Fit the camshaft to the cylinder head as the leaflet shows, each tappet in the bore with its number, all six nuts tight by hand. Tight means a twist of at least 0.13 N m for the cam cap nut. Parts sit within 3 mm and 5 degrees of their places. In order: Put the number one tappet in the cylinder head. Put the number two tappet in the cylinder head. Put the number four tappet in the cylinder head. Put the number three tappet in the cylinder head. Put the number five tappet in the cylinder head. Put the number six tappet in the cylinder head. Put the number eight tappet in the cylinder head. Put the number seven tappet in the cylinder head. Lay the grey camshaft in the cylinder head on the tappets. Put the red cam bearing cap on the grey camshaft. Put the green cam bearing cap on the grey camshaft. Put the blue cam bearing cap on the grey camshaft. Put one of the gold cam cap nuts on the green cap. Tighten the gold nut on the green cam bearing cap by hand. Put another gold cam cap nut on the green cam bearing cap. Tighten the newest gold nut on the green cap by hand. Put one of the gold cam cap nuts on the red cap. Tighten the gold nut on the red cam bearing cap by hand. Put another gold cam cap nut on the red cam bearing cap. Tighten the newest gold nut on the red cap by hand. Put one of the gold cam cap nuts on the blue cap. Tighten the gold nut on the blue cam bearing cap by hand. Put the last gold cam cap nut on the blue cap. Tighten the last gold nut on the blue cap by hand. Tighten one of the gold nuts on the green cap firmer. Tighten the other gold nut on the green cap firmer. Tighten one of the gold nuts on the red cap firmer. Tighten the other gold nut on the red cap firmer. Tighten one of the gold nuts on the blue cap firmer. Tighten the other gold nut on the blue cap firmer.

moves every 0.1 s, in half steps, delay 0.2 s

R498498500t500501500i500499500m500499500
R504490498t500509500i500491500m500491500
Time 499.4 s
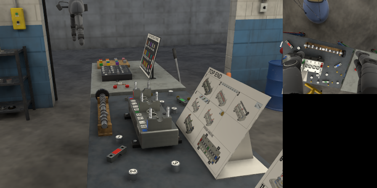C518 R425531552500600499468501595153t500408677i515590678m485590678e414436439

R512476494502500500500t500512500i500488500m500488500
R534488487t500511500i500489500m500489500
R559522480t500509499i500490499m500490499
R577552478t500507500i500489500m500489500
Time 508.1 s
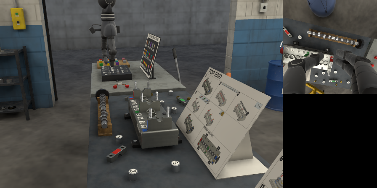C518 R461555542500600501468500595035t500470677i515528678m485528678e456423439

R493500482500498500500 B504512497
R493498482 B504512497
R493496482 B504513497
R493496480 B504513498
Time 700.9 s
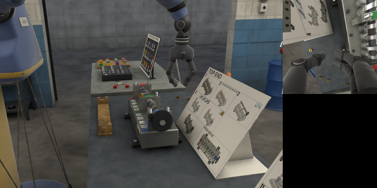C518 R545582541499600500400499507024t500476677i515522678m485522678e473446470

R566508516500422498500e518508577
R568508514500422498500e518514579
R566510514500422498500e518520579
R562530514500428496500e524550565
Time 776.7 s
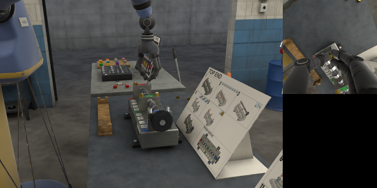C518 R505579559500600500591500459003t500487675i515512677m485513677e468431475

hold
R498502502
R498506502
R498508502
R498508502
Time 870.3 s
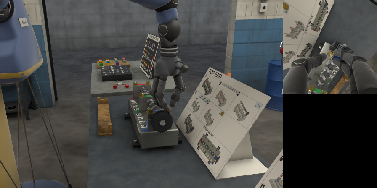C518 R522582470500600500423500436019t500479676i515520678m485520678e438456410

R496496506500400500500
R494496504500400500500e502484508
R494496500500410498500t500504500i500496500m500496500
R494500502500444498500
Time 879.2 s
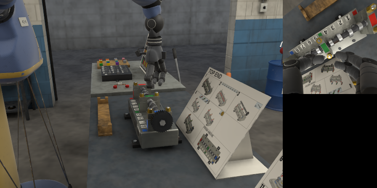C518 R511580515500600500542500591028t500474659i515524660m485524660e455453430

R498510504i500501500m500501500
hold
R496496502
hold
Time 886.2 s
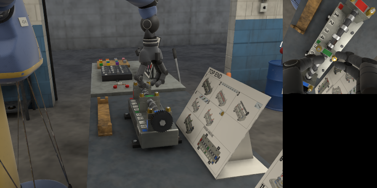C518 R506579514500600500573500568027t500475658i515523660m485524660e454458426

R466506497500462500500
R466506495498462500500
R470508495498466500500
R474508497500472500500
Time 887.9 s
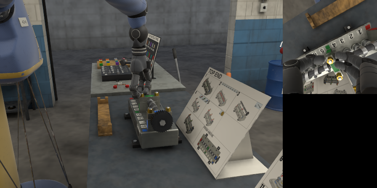C518 R495588511500600500535500594027t500475658i515523660m485524660e450460421

Rt500505500i500495500m500495500
Ri500495500m500495500
Rt500503500i500495500m500495500
Rt500503500i500495500m500495500
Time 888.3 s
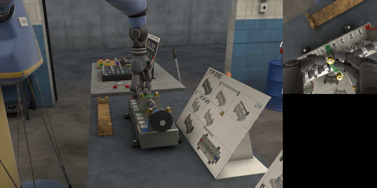C518 R495588511500600500535500594021t500478658i515521660m485521660e450460421

Ri500495500m500495500
Rt500503500i500495500m500500499
Rt500504500i500495500m500501499
Rt500504500i500495500
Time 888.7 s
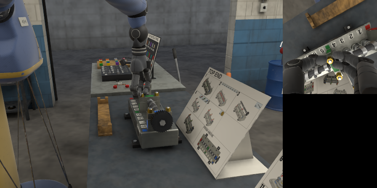C518 R495588511500600500535500594013t500481658i515515660m485517661e450460421

Rt500499500i500495500
Rt500502499i500498499m500497499
Rt500509495i500494496m500491496
Rt500516490i500489493m500485493
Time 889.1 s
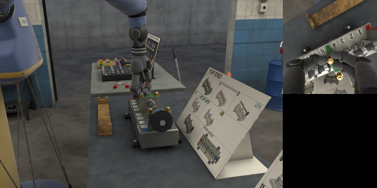C518 R495588511500600500535500594008t500484659i515509660m485519660e450460421

Rt500517488i500488492m500485491
R498496504500502500500t500518489i500490495m500483492
R498496504500514500500m500482491
R498496506500526500500t500518489m500481491
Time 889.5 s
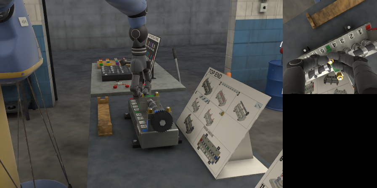C518 R495588511500600500535500594001t500486658i515500654m485518660e450460421

R500498506500532500500t500519488i500494497m500480490
R500498506500532500500
R500498506500534500500
R500498506500534500500e502504502
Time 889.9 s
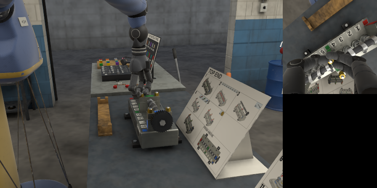C518 R495587511500600500549500587000t500486658i515499655m485518660e450461421

R500498506500534500500
R502498506500532500500
R502498506500532500500
R502498506500532500500
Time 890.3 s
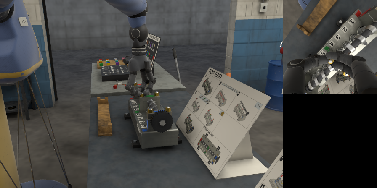C518 R495587511500600500569500573000t500487659i515498655m485518661e451461421

R502498506500522500500
Ri500494496m500478489
hold
hold
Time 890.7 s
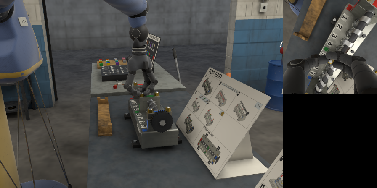C518 R496587512500600500581500558000t500486659i515498655m485518661e451463421

R500498504t500510494i500497498m500489495
R500496504t500500499i500501500m500500499
R500494504t500499500i500502500m500502500
R500494504t500497500i500503500m500503500
R500492502t500497500i500504500m500505500
R498492502t500493500i500513502m500508500
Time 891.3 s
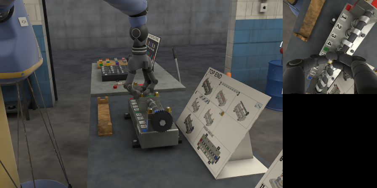C518 R496587512500600500582500557002t500484659i515499656m485518661e451463421

R498490502t500489501i500520503m500508499
R496490502t500493499i500519503m500504499
R498490502t500497499i500513503m500499499
R498490502t500501499m500497500
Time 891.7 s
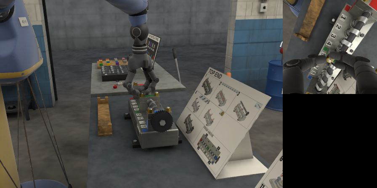C518 R496586512500600500582500557018t500477660i515510657m485525661e451462421

Ri500503501m500497500
hold
hold
hold
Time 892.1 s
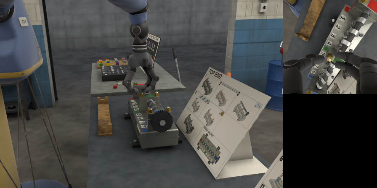C518 R496585512500600500582500557027t500475659i515522660m485525660e450462421

R494490510500494500500e502492506
R493482522500488500500
R491482540500478498500
R487486550500470500500
R486490558500466500500
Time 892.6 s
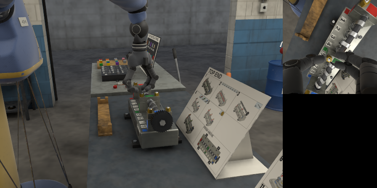C518 R496583514500600500580500561026t500475659i515523660m485524660e451460422

R486490560500466500500e527486543
R486490560500466500500
R486488560500464500500
R486490562500464500500
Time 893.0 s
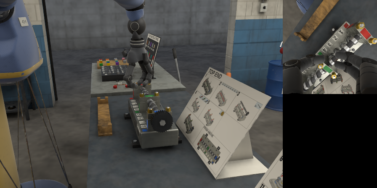C518 R493581525500600500563500577026t500475659i515523660m485524660e457457430

R486490562500464500500
R486490562500464500500e523488545
R486490560500464500500e524488551
R486492560500466500500e521488545
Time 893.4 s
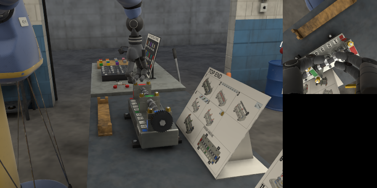C518 R491579538500600500541500591026t500475659i515523660m485524660e463454441

R486496556500468500500
R487508548500472500500
R491520540500478500500
R495526524500486500500
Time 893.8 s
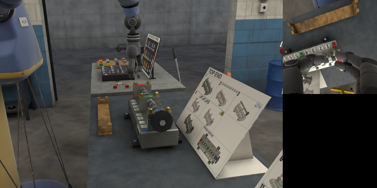C518 R488579550500600500516500599026t500475659i515523660m485524660e467451452

R496524512
R496512502
R496502500502500498500
hold
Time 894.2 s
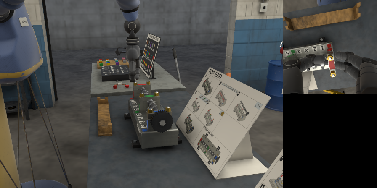C518 R487584556500600499505501600026t500475659i515523660m485524660e471454458

R498498502
hold
R498504502500502500500
R498508502500504500500
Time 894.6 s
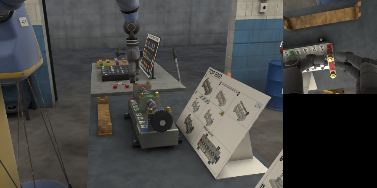C518 R487584556500600500505500600026t500475659i515523660m485524660e471455457

R498512500500504500500
R498510500
R498506502
hold
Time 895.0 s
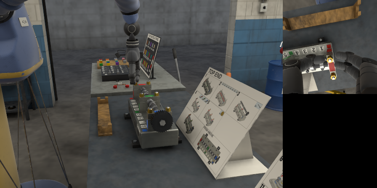C518 R487586556500600500507500600026t500475659i515523660m485524660e471456457

hold
Rt500504500i500496500m500496500
Rt500505500i500495500m500495500
Rm500495500
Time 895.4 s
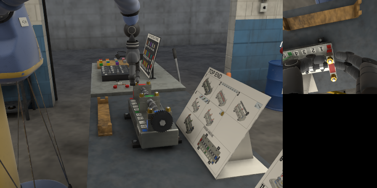C518 R487587556500600500507500600026t500475659i515523660m485524660e472457457

Rt500504500i500495500m500495500
Ri500495500m500495500
Rt500503500i500495500m500495500
Rt500503500i500495500m500500499
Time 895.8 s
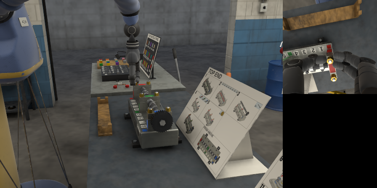C518 R487587556500600500507500600015t500480659i515518660m485518660e472457457

Rt500504499i500495500m500501499
Rt500499499i500495500
Ri500495500
Rt500500499i500501500
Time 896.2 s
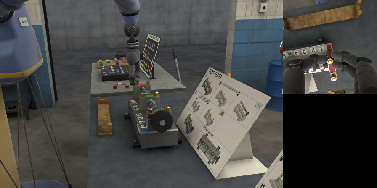C518 R487587556500600500507500600009t500483659i515512660m485518660e472457457

Rt500508496i500496497m500494497
Rt500515492i500491494m500488494
Rt500518489i500487491m500484492
R496498502500502500500i500490494
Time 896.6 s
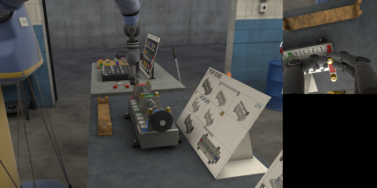C518 R487587556500600500507500600006t500484657i515508659m485517659e472457457

R498498504500514500500t500518489i500494497m500483491
R498498506500526500500i500495499m500482491e502506504
R498498506500532500500t500518489m500481491
R498498506500534500500i500495498
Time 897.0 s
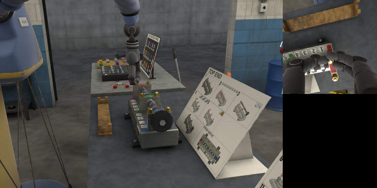C518 R487587555500600500514500599000t500486658i515499654m485518660e471457457

R498500506500534500500t500519488i500495497m500480490
R498500508500534500500
R500500508500532500500e502506502
R500500508500532500500
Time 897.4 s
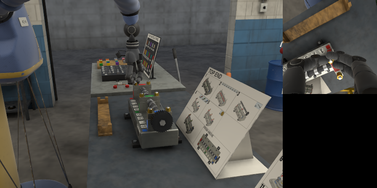C518 R487587556500600500537500593000t500487658i515499655m485518661e472458457

R500500508500534500500
R500500508500532500500
R500500506500522500500
hold
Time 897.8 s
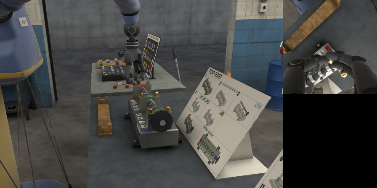C518 R487587556500600500558500582000t500487658i515499655m485518661e472459457

Ri500494497m500479489
hold
Rt500515491i500496498m500483492
R500498506t500505497i500499499m500494498
R500496506t500499500i500501500m500501500
Rt500498500i500503500m500503500
R498494504t500497500i500504500m500504500
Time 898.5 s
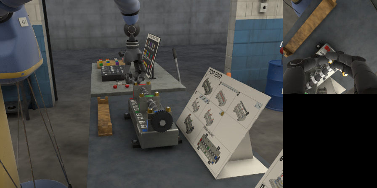C518 R487587556501600500562500578000t500486659i515498655m485518661e472460457

R498492504t500496500i500505500m500505500
R498492502t500489500i500520503m500510500
R496492502t500491500i500520504m500506499
R496492502t500495500i500517504m500501499
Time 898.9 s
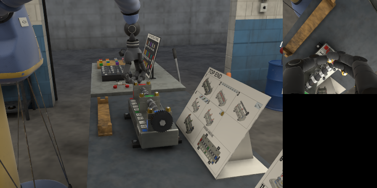C518 R488586557500600500563500578007t500483659i515502655m485521661e472459457

R496490502m500497499
R498490502i500504501
hold
hold
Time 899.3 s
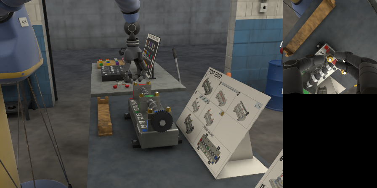C518 R487585557500600500563500578027t500475659i515521659m485526660e472459457

Rm500499500
hold
R498496502500498500500
R504488502500492500500
R510482504500486500500
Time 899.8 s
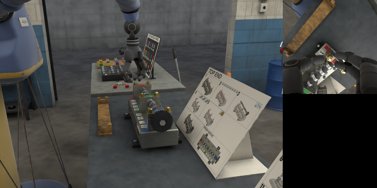C518 R488584557500600500563500578026t500475659i515523660m485524660e472459457

R520480505500476500500e498484504
R528482505500468500500e498482508
R534484507500462500500
R532486507498460500500
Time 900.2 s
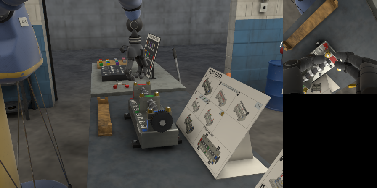C518 R491581557500600500552500586026t500475659i515523660m485524660e471456458

R532486505498462498500
R532490505500462498500
R528502505500466500500
R522514505500472500500e506504514
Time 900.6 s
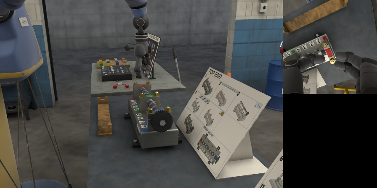C518 R499579558500600500525500597026t500475659i515523660m485524660e472453460

R514524504500484498500
R506524504500492498500
R500516502
hold
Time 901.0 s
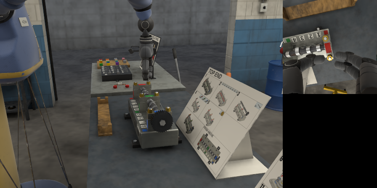C518 R503583559500600500508500600026t500475659i515523660m485524660e473453463

hold
hold
R498500502500506500500
R498504500500512500500
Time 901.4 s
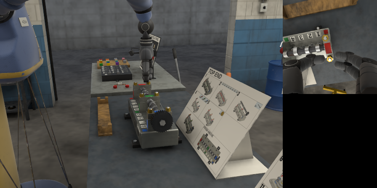C518 R503584559500600500508500600026t500475659i515523660m485524660e473455463

R498512500500512500500
R498514500500508500500
R498510502
hold
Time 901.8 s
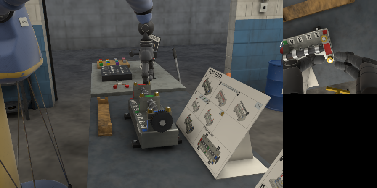C518 R503587559500600500514500599026t500475659i515523660m485524660e473456463

hold
Rt500505499i500496500m500496500
Ri500495500m500495500
Rt500505500m500495500
Rt500503500i500495500m500495500
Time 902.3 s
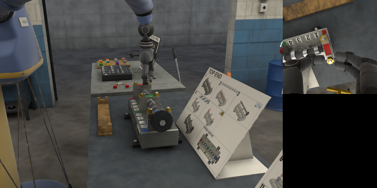C518 R503588559500600500515500599025t500476659i515523660m485523660e474458463

Rt500503500i500495500m500495500
Rt500503500i500495500m500498500
Rt500503500i500495500m500500499
Rt500504500i500495500
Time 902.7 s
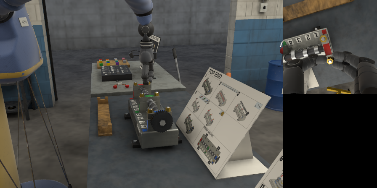C518 R503588559500600500515500599014t500481659i515516660m485518661e474458463

Rt500499500i500495501
Ri500495500
Rt500503498i500498499m500497499
Rt500511494i500494495m500491496
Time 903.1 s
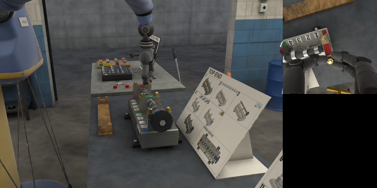C518 R503588559500600500515500599009t500484659i515511660m485518660e474458463

Rt500515492i500492494m500488495
hold
R498496504500502500500t500513492i500495497m500487494
R498498504500514500500t500515490i500496498m500485492
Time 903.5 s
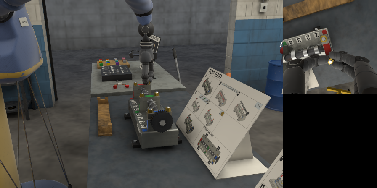C518 R503588558500600500515500599004t500485658i515505657m485517660e474458463

R498498506500526500500t500516489i500496498m500484491
R498498506500532500500e502508500
R498498506500534500500t500518488i500494497m500481490
R500498506500536500500
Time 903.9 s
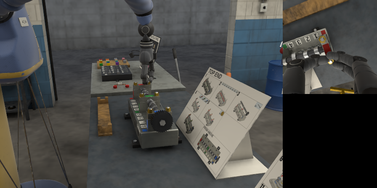C518 R503587559500600500525500597000t500486658i515500654m485518660e474459463

R500498506500536500500m500480490
R500498506500534500500
R500498506500534500500
R500498506500536500500e502508500
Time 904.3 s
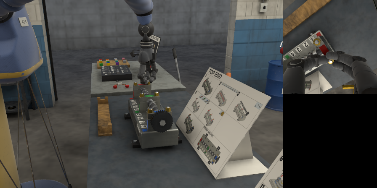C518 R503587559500600500548500588000t500486658i515499654m485518660e474460463

R500498506500534500500
R500498506500522500500
hold
hold
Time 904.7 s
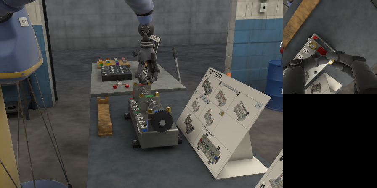C518 R504587559500600500567500574000t500486658i515499654m485518661e475461463

R500496504t500515491i500496498m500484492
Rt500505497i500499499m500494497
R500494504t500499500i500501500m500501500
R500492504t500498500i500502500m500502500
R498490504t500497500i500504500m500504500
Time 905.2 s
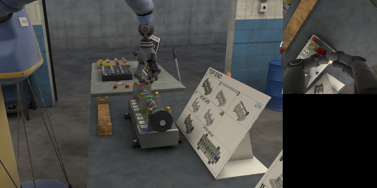C518 R504587559500600500570500572000t500486659i515499655m485518661e475462463

R498492504t500496500i500505500m500505500
R498492502t500490500i500519503m500510500
R498490502t500492500i500519504m500506499
R496490502i500516504m500501499
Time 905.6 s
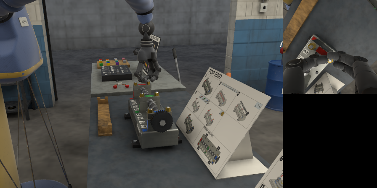C518 R504586560500600500570500571007t500483659i515502655m485521661e475461463

R496490502i500509503m500497500
Rm500497500
hold
hold
